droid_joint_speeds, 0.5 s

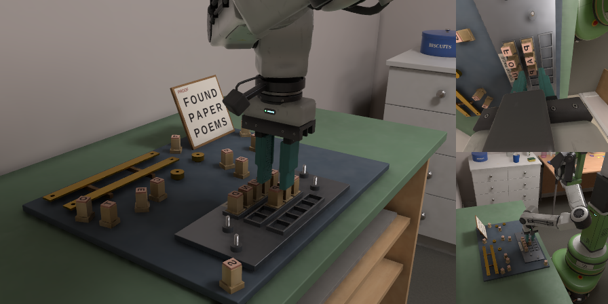R joints -79 78 120 126 -61 -74 43, 590 72 79, 1 0 -100, -99 14 -1, 28. Torso joints 504. Base. Camera 335 718 385, 43 -83 -36, -89 -46 0

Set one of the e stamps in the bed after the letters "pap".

[0.10, 0.02, -0.36, -0.44, -0.32, -0.11, -0.19, 0.70, 0.000, 0.000, 0.000, 0.000]
